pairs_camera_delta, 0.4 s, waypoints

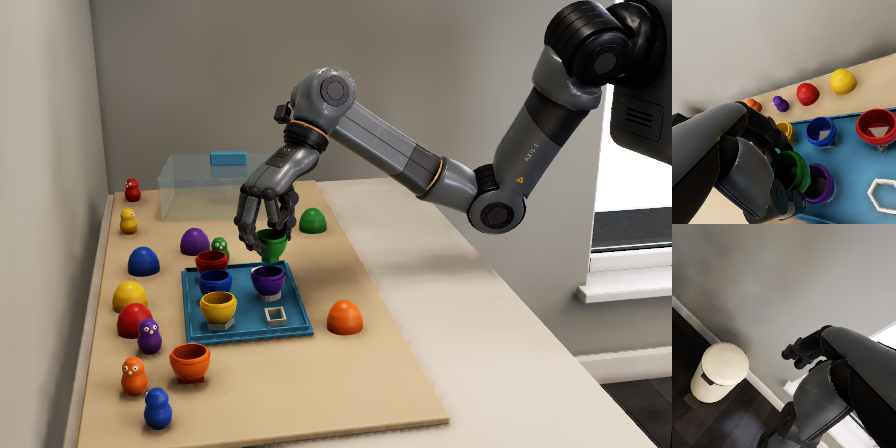R 610 -227 1765, 0 94 34, -36 -32 88, 96, tips 17 -13 122, 29 106 123, 6 107 125, -18 107 121. L -96 18 1263, 1 94 34, 68 -25 69, 41, tips 16 -17 123, 26 -74 125, 6 -75 124, -14 -42 56. Base. Camera 1386, -1 -94 -34

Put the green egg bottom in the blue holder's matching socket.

R: position x=+0 y=+0 z=+0 thumb thumb_x=+0 thumb_y=+0 thumb_z=+0 index index_x=+0 index_y=+0 index_z=+0 ring ring_x=+0 ring_y=+0 ring_z=+0 | L: position x=-19 y=-7 z=+78 rotation rx=-0.2 ry=-3.7 rz=-1.4 grip=-14 thumb thumb_x=+3 thumb_y=-26 thumb_z=-6 index index_x=-1 index_y=+13 index_z=-2 middle middle_x=+0 middle_y=+13 middle_z=-3 ring ring_x=+0 ring_y=+0 ring_z=+0 | base forward=+0 left=+0 turn_left=+0.0
